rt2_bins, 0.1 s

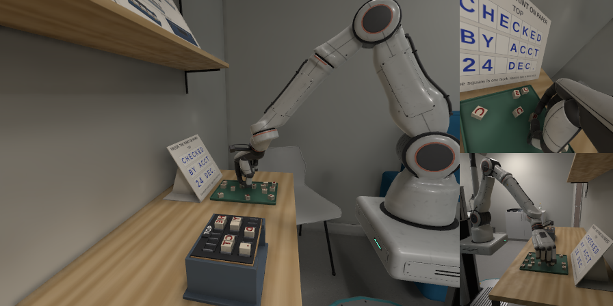R 591 -215 15, 4 -5 -100, 53 -85 6, 4, tips 24 48 155, 25 83 157, 9 62 95, -14 58 84, -30 57 77. Base. Camera 418 679 379, 24 -94 -24, -97 -24 -3

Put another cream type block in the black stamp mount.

0 128 129 132 128 128 128 254 128 128 128 128 127 128 128 128 127 128 128 127 128 129 126 128 128 128
